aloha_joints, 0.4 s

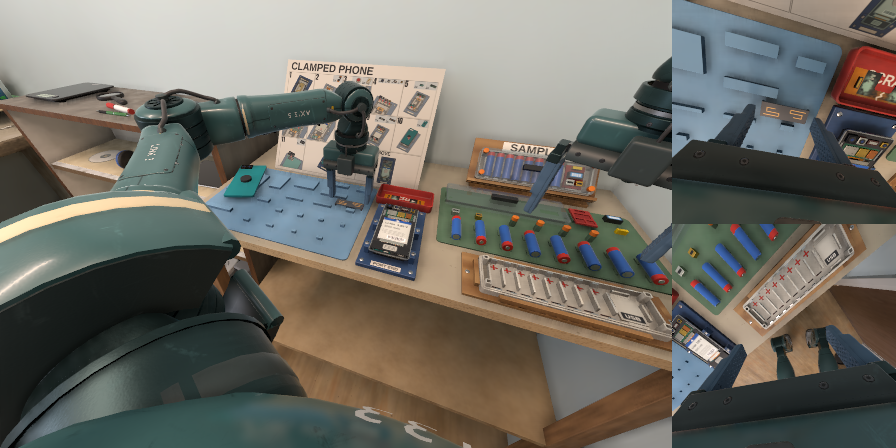R joints 111 3 -90 67 -70 99 -115, 479 38 175, 0 0 -100, 0 -100 0, 110. L joints 99 71 -97 92 -87 91 -131, 457 427 35, 0 0 -100, 47 -88 0, 76. Torso joints 243. Base. Head 48 40. Camera 86 63 380, 51 57 -64, 74 -67 0
[1.724, 1.239, -1.687, 1.606, -1.521, 1.593, -2.284, 0.69, 1.943, 0.044, -1.578, 1.162, -1.230, 1.724, -1.999, 1.00, 0.243, 0.000, 0.000, 0.000, 0.839, 0.699]

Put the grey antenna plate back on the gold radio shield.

[1.705, 1.242, -1.692, 1.613, -1.531, 1.569, -2.279, 0.69, 1.943, 0.044, -1.578, 1.162, -1.230, 1.724, -1.999, 1.00, 0.243, 0.000, 0.000, 0.000, 0.838, 0.699]
